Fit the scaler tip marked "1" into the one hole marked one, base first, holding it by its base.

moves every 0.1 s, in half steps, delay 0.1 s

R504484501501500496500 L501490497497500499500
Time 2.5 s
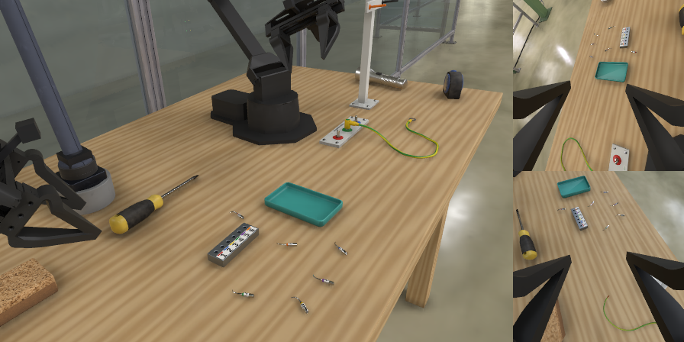C529 R451561341555578531558492419066 L518548436500568427419543540066

R505482503503500495500 L496496489493498504500
R506482505505502494500 L486504475485496513500
R506480506507502496500 L470522453478494530500
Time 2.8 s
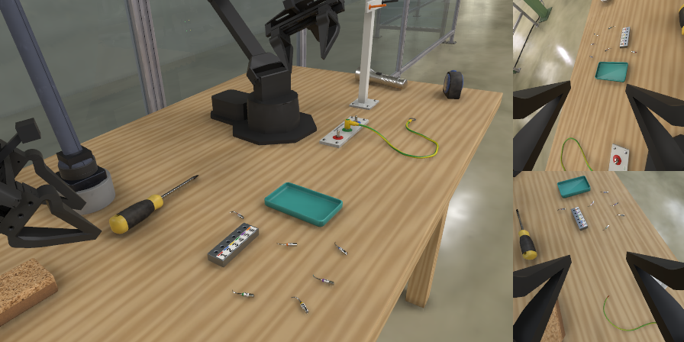C529 R451561341555578531557492419066 L518548435500568426419543539066

R506478506507504496500 L453540431473490548500
R505478509507504496500 L442556416475484560500
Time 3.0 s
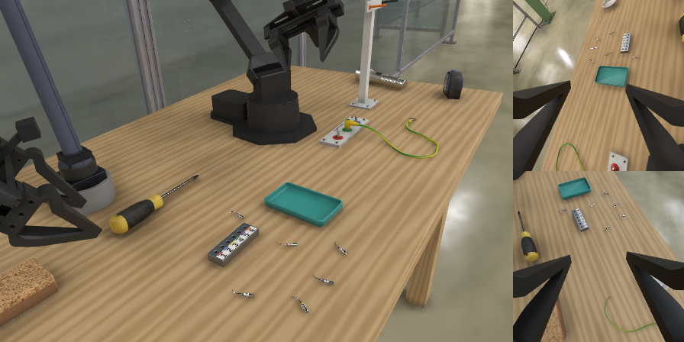C529 R451561341555577532557493418066 L516549433498564423416540536066

R505478509509504495500 L433564408483476564500
R506476511509504495500 L433570410494470561500
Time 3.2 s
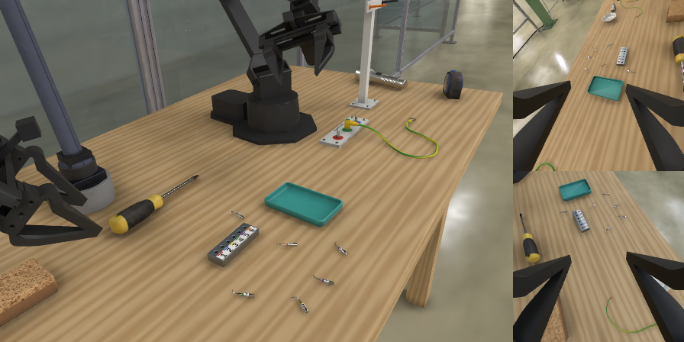C529 R451561342555577532556494418066 L512554426491557419409529531066

R506476511509502495500 L436568418504466553500
R505478509509502495500 L445566425511462543493
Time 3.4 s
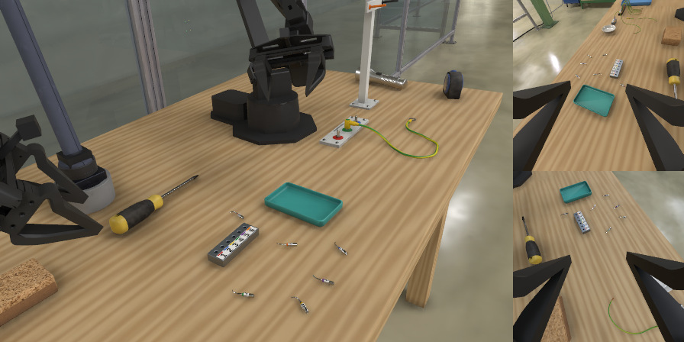C529 R451560342555576533556496417066 L506559419487553416404514524066

R505478509 L456558441516464531500
R506478506507502496500 L468548453517466520500
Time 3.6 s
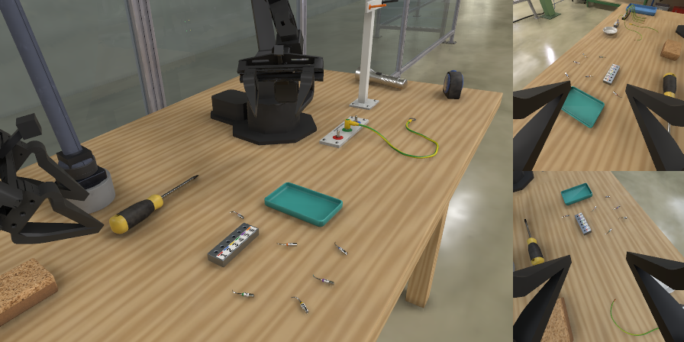C529 R451560343555576535555498417066 L502565413488553416401500515064

R506480505 L476532459514470512500
R506480505505502494500 L477526461514470510496
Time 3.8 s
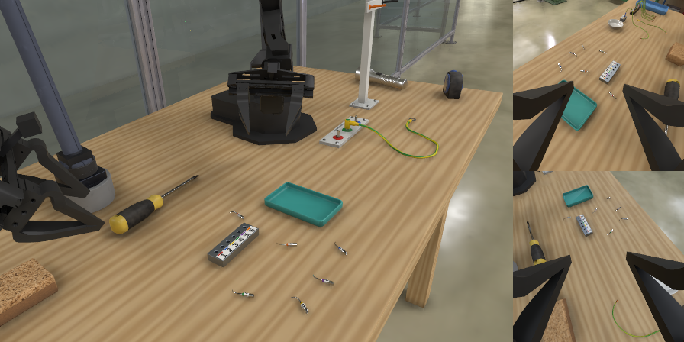C529 R451560343556575536555499416066 L498571410492558419400493505059

R506478505505502494500 L473532460519466508500
R506478506507504496500 L468540460525458507496
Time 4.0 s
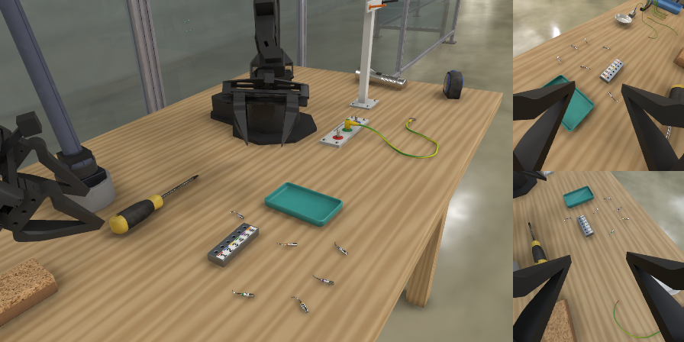C529 R451560344555575536555500416066 L497574407497561421400491497055

L464546465532452507500
L462548472533450504495
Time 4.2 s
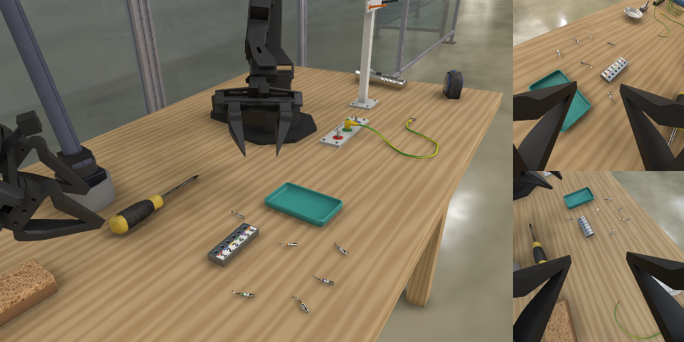C529 R451559344556574537554501416066 L495578405504567426401490486051

L466544477535450504500
L470540478533450504496
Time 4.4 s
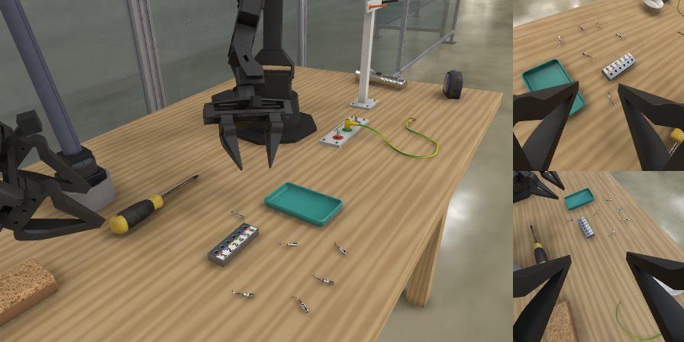C529 R452559344556574537554502416066 L493583403512574434404491472046

L473532481530452503500
L476526485527456504500
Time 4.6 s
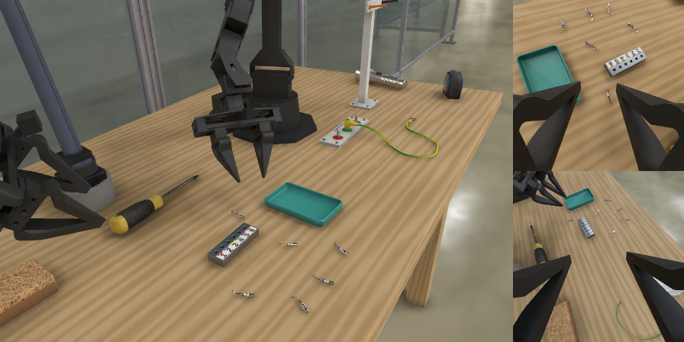C529 R452559344556574537553502416066 L491587402521580444409494458042

L477520488522466503500
L480516490516478503500
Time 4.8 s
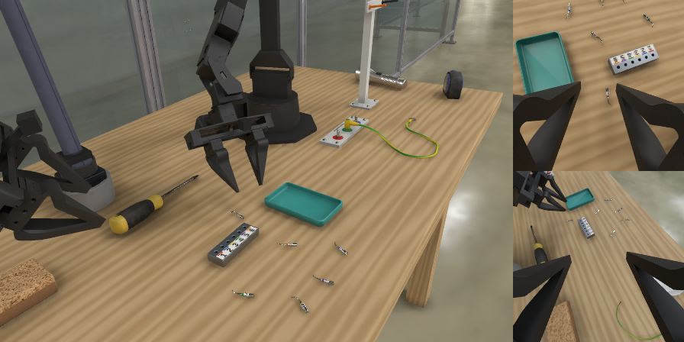C529 R452559344556574537553502416066 L490590401527585454416498446042

L482508491
L486502490503496501497
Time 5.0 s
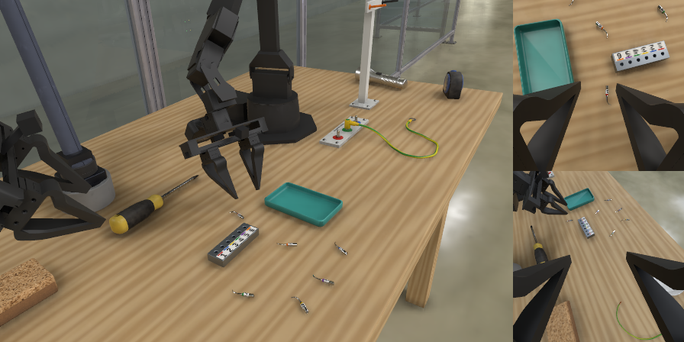C529 R452559344556574537553502416066 L489593401530587462420501439042

hold
L490492488
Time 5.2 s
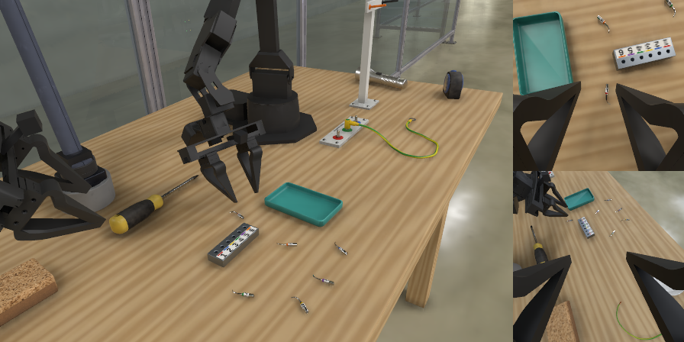C529 R452559344556574537553502416066 L488594401530588464422502438039

hold
hold
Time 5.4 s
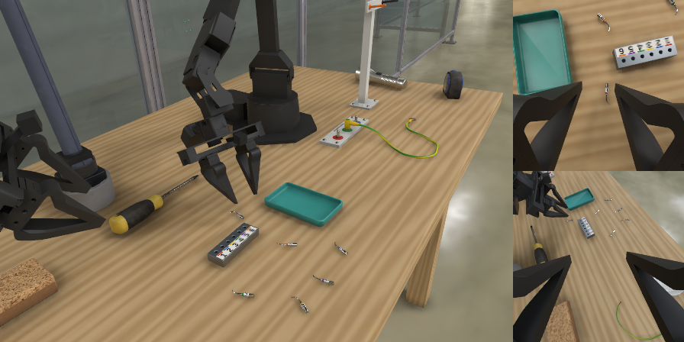C529 R452559344556574537553502416066 L488594401531588465422503438039

hold
hold
L485502492496502501489
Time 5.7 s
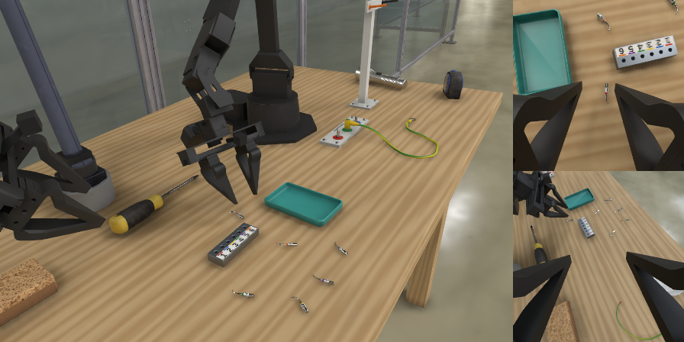C529 R452559344556574537553502416066 L488595401531588465422503438039

L481516493495504504481
L478526490495506506500
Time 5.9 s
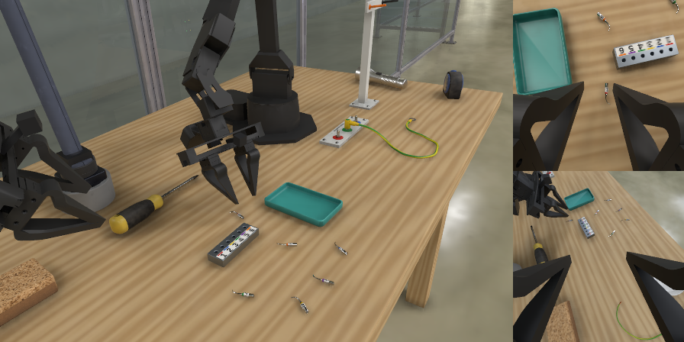C529 R452559344556574537553502416066 L487595401531588465422502438030

L479530492495508506500
L482522489
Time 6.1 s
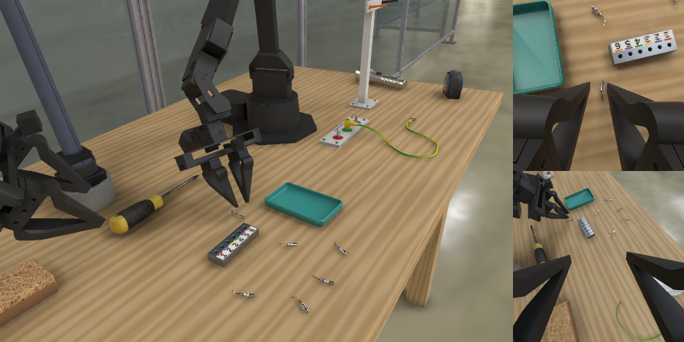C529 R452559344556574537553502416066 L486598400529589464421501439020

L483510486
L488500487496502501500
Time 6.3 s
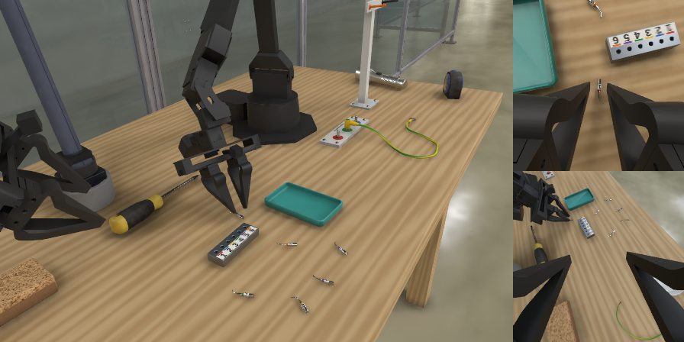C529 R452559344556574537553502416066 L485600400528589463420500440020

hold
L489488485494502502500
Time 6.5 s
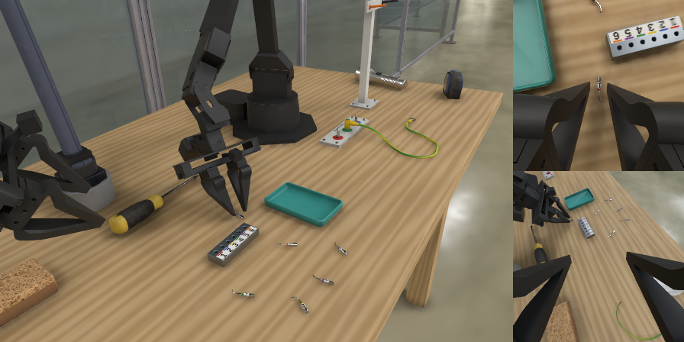C529 R452559344556574537553502416066 L485601400528589464420500440020

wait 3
L490492488496502501500
L489496491
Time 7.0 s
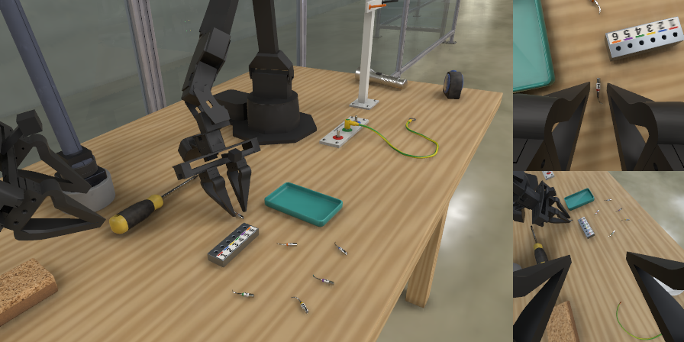C529 R452559344556574537553502416066 L485601400528589463420500440020

L489498491498502501500
L489498491
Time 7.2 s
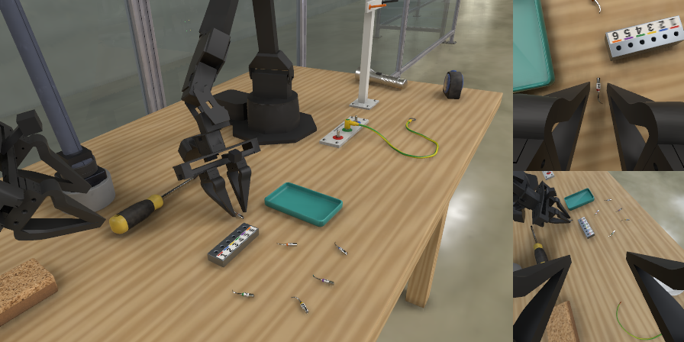C529 R452559344556574537553502416066 L485601400528589464420501440020

L491496490
hold
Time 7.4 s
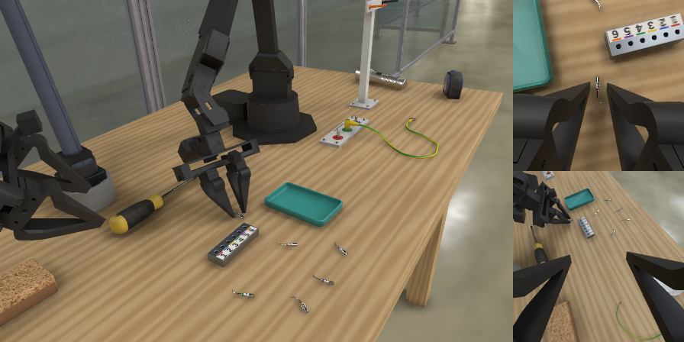C529 R452559344556574537553502416066 L485602400528589464420501440019

hold
L491494492498502501494
L491492492498502501481
hold
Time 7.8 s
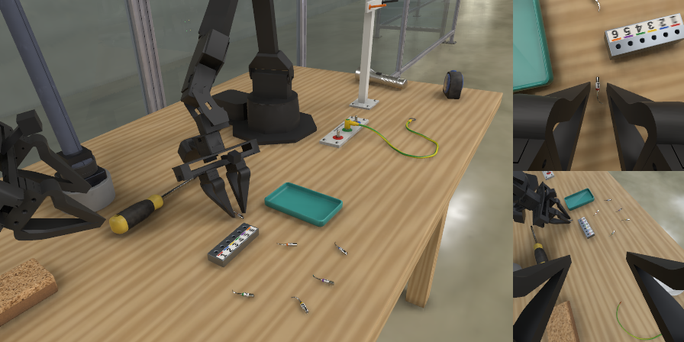C529 R452559344556574537553502416066 L484602400528589463420501440015

L496492493
hold
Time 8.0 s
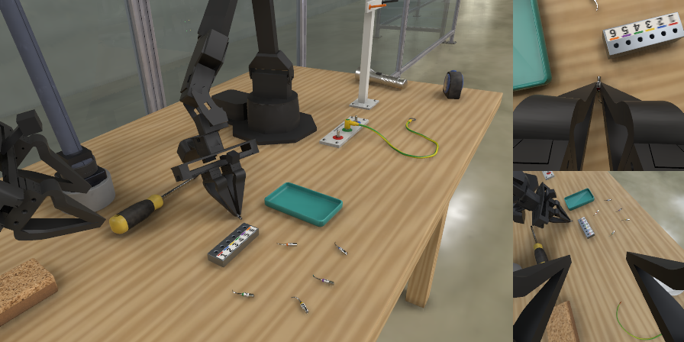C529 R452559344556574537553502416066 L484602400528589464420501440004

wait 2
L500474485493506498500
L502456479492516494500
